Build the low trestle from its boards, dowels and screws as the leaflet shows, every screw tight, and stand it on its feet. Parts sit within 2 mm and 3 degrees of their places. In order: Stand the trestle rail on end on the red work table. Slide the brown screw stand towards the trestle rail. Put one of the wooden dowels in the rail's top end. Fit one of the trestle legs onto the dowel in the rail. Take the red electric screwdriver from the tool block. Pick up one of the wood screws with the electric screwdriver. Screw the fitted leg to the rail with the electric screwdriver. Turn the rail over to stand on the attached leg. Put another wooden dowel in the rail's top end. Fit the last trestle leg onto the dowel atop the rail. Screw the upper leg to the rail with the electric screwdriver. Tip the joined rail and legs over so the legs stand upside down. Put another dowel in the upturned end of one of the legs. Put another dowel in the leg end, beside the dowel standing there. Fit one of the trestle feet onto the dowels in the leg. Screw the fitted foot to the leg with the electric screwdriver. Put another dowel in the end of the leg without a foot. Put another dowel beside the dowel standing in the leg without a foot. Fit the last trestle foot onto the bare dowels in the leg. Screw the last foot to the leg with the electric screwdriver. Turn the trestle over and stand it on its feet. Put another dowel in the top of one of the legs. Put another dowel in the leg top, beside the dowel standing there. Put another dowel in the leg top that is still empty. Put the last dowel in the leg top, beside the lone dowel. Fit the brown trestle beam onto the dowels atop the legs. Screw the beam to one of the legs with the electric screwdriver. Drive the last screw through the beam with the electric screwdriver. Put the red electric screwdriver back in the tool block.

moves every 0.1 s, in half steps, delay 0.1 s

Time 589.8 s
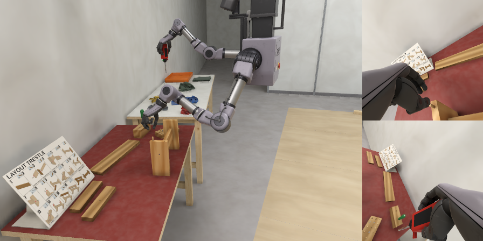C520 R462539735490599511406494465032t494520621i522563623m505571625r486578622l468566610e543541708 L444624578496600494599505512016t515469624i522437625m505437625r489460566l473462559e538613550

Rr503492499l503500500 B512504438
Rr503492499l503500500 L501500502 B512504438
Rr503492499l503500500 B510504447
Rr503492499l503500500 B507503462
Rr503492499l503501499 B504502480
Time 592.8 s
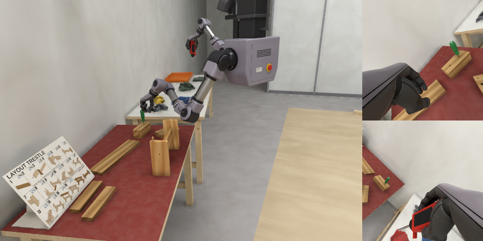C520 R514539794496599514401494512032t494520621i522563623m505571625r486578622l468565610e574541733 L429631669493600497589505455016t515469624i522437625m505437625r489460566l473462559e501618602

Rr503492499l503500500 L543568567501528502500
Rr503492499l503500500 L541570566501528502500
Rr503492499l503500500 L543570565500526500500
Rr503492499l503500500 L543568565502526499500
Rt518547483r503492499l503500500 L543568565502528499500
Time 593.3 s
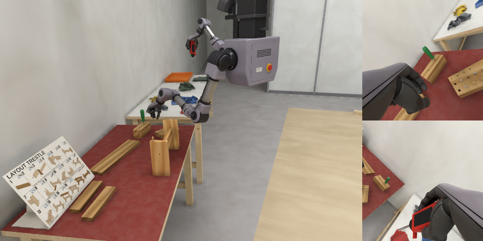C520 R514539794496599514401494512032t494520621i522563623m505571625r486578622l468566610e574541733 L440649687492600498576505435016t515469624i522437625m505437625r489460566l473462559e516624615

Rr503492499l503500500 L543570565500528500500
Rr503492499l503501500 L541568566500528500500
Rr503492499l503501500 L541568568503528501500
Rr503492499l503501500 L539564560503526501500
Rr503492499l503500500 L536556553500522500500
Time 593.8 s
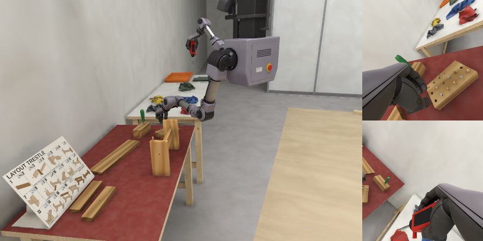C520 R514539794496599514401494512032t494520621i522563623m505571625r486578622l468566610e574541733 L451667704492600501557505418016t515469624i522437625m505437625r489460566l473462559e525625627

Rr503492499l503500500 L526542542500518500500
Rr503492499l503500500 L517528530500512500500
Rr503492499l503500500 L510516516
Rr503492499l503500499 L504506505502502499500
Rr503492499l503500499
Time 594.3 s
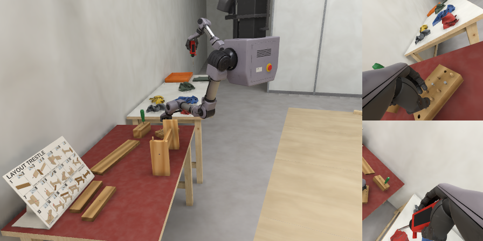C520 R514539794496599514401494512032t494520621i522563623m505571625r486578622l468565610e574541733 L458677714492600502545505411016t515469624i522437625m505437625r489460566l473462559e527623634

Rr503492499l503501500
Rr503492498l503501500
Rr503492498l503501500
Rr503492499l503500500
Rr503492499l503501500
Rr503492499l503501500
Rr503492499l503501500 L501506502
Rr503492499l503500500 L501518502
